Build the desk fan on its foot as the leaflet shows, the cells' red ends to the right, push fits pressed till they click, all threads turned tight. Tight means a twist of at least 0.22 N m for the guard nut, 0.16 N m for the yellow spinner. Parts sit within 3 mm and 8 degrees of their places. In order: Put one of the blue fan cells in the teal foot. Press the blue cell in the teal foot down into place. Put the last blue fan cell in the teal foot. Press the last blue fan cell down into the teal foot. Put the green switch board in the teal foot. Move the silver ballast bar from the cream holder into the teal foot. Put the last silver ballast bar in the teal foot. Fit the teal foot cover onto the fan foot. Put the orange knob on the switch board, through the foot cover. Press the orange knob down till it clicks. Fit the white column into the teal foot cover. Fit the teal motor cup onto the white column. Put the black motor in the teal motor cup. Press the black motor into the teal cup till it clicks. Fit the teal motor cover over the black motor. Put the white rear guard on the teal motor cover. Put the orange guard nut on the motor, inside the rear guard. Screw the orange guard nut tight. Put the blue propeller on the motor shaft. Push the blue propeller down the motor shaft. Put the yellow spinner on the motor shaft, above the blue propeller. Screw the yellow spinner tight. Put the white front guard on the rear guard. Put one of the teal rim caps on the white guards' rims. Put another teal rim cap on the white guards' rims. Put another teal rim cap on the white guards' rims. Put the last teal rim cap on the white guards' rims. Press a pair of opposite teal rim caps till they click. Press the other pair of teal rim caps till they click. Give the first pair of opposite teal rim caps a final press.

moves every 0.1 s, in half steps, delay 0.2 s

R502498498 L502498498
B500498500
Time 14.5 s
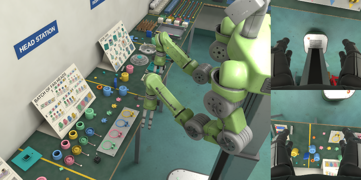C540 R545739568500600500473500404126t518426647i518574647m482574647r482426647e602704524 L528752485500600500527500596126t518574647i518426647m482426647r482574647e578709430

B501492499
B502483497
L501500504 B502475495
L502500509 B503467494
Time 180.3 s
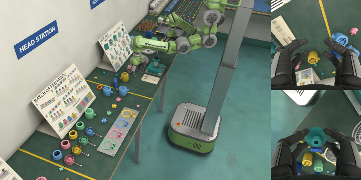C540 R583772725500600499407500462033t519476646i518526646m482526646r482476646e654737710 L510767611499600500428499431039t519528646i518472646m482472646r482528646e587711616

R446438456
R432446441500502502500
R431462429e437458487 Le498502500
R435474418500502502500
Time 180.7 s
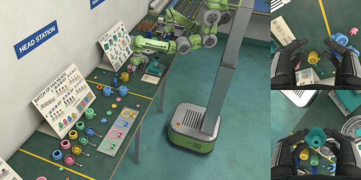C540 R575759719501600500407500463033t519476646i518526646m482526646r482476646e646724710 L510767611499600500428499431039t519528646i518472646m482472646r482528646e587711616

R443480409500502502500
R454484405500502502500
R462482403
R472482405497502504500
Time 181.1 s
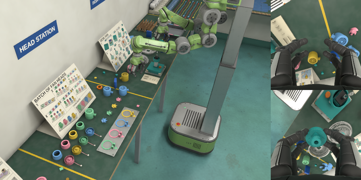C540 R560753701501600500406501465033t519476646i518526646m482526646r482476646e632717707 L510767611499600500428499431039t519528646i518472646m482472646r482528646e587712616

R481484411
R490496431
R494514458
R500520482i501461481m501461482r501537482
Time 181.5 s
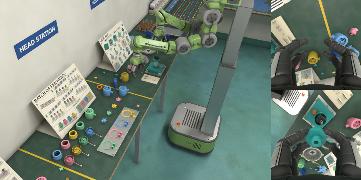C540 R554749680500600500406500466033t519476646i518526646m482526646r482476646e623715699 L510767611499600500428499431039t519528646i518472646m482472646r482528646e587712616

Ri501461481m501461482r501537482
R502500500i501461480m501461482r501537481
Ri501461480m501461482r501538481
Ri501461481m501461482r501538482
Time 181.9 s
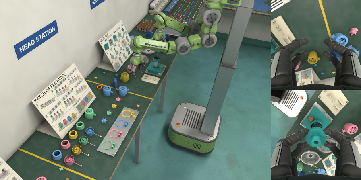C540 R552752674500600500406500466033t519476646i518526646m482526646r482476646e622717696 L510767611499600500428499431039t519528646i518472646m482472646r482528646e587712616

R504510503500502500500i502461481m502461482r502537482
R501532504i502461481m502461482r502537482
R499548504500502500500i502461481m502461482r502538482e504522503
R500554502i502461481m502461482r502538482
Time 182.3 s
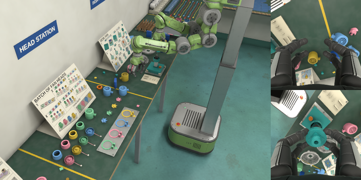C540 R552753674500600500406500467033t519476646i518526646m482526646r482476646e621718696 L510767611499600500428500431039t519528646i518472646m482472646r482528646e587712616

R502552502i502461481m502461482r502538482
R504544501i502461481m502461482r502538482
R504534501i502461481m502461482r502538482
R504524501i502461481m502461482r502538482
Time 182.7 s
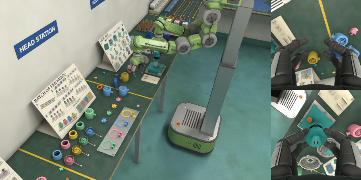C540 R552764674500600500405500467033t519476646i518526646m482526646r482476646e623723697 L510767611499600500428499431039t519528646i518472646m482472646r482528646e587712616

R502514500i502461481m502461482r502538482
Ri502461481m502461482r502538482
Rt498527489i502461481m502462483r502538482
Ri502461481m502462483r502538482
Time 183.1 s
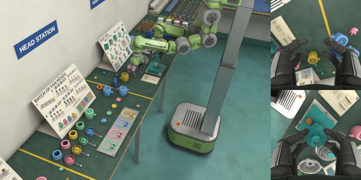C540 R552771674500600500405500467033t519476646i518526646m482526646r482475646e624726697 L510767611499600500428499431039t519528646i518472646m482472646r482528646e587711616

Ri502461481m502462483r502538482
R504506503i502461481m502462483r502537482
R504516503i502461481m502462483r502537482
R504526503i502461481m502462483r502537482
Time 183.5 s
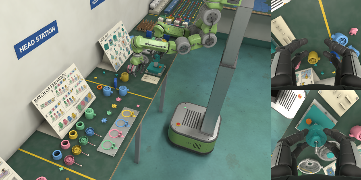C540 R552771674500600500405500467033t519476646i518526646m482526646r482476646e624726697 L510767611499600500428500431039t519528646i518472646m482472646r482528646e587711616

R504538503t500527488m500462482r500538481
R504542503
R504540503
R504530503
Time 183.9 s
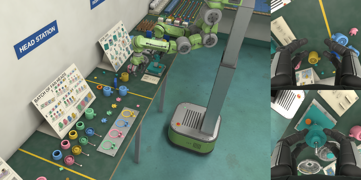C540 R552772674498600499405498467033t519476646i518525645m482525645r482475645e624726697 L511767611499600500428499431039t519528646i518472646m482472646r482528646e587711616

R505512503
R505498503
R504490501
R506486501
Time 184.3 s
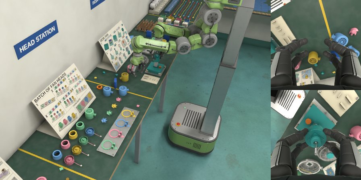C540 R552772674499600499406499467033t520475646i518524645m482525645r482475645e624726697 L510767611499600500428499431039t519528646i518472646m482472646r482528646e587712616

hold
hold
hold
L504498501
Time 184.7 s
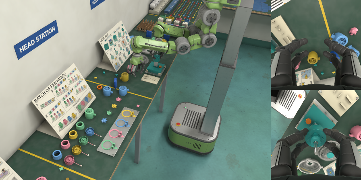C540 R552771674500600500406500467033t520475646i518525645m482525645r482475645e624726697 L510767611500600500428500431039t519528646i518472646m482472646r482528646e587712616

hold
R502498500
R502502500t499527489i500464483m500465484r500537483
R504502501t499513496i500481494m500482495r500519494
Rt500499500i500499500m500499500r500501500
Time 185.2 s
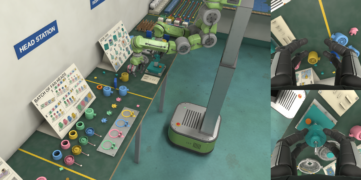C540 R552771674500600500406500467033t520475646i518525645m482525645r482475645e624726697 L510767611499600500428500431039t519528646i518472646m482472646r482528646e588711616

Ri500501500m500501500r500499500
Rt500499500i500501500m500501500r500499500
Rt500499500i500501500m500501500r500499500
Rt500497500i500502500m500502500r500498500
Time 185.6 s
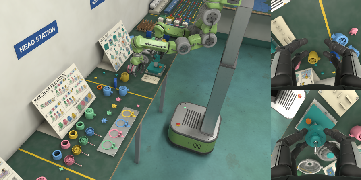C540 R552771674500600500406499467038t520473646i518527646m482527645r482472646e624726697 L510767611499600500428500431039t519528646i518472646m482472646r482528646e588711616

Rt500496500i500503500m500503500r500497500
Ri500503500m500503500r500497500
R502500502t500499500
Rt499499500i500502500
Rt499499500i500502500m500501500r500499500
Rm500502501r500499500
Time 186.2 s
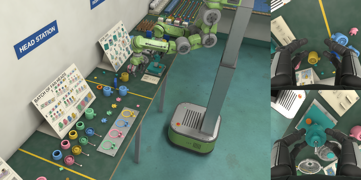C540 R552771674500600500405500467045t520469646i518530646m482531646r482469646e624726697 L510767611499600500428500431039t519528646i518472646m482472646r482528646e588712616

Rt499499500
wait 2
R504488501
R504470501
R502462500
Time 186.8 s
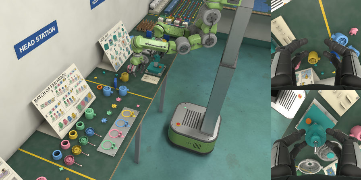C540 R552771675500600500405500467048t518468646i518532646m482533646r482468646e624726697 L510767611499600500428500431039t519528646i518472646m482472646r482528646e588712616

R502462500
R502472500
hold
hold
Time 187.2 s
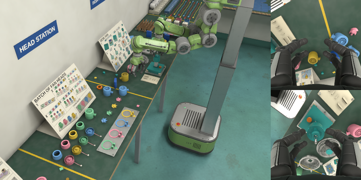C540 R552763674499600499405499467049t518468646i518532646m482533646r482468646e623724697 L510767611499600500428500431039t519528646i518472646m482472646r482528646e588712616

hold
Rt500499501i500502501m500501501r500498501
Rt500487502i500513502m500513502r500487502
Rt500462499i500537499m500537499r500463499
Rt500444487i500557488m500557488r500443488
Rt500447479i500556480m500555480r500444480
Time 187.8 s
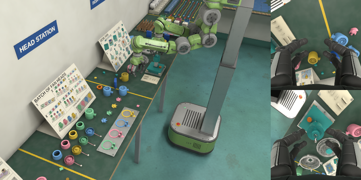C540 R552763674500600500405500467055t518464647i518535647m482536648r482465647e622723697 L510767611499600500428500431039t519528646i518472646m482472646r482528646e588712616

Ri500537482m500536482r500463482
Rt500486490
Rm500506495
Rt500492493
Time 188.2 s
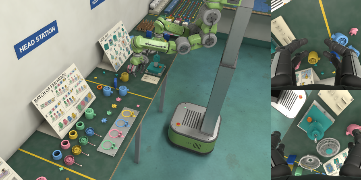C540 R552763674500600500405500467126t518409635i518597633m482596633r482403633e622723697 L510767611499600500428500431039t519528646i518472646m482472646r482528646e588712616

Rt500498497
R503498505t500503502i500496502m500497502r500503502
R500502522500504500500t500506504i500495503m500495503r500505503
R496510542500510500500i500495503r500505503
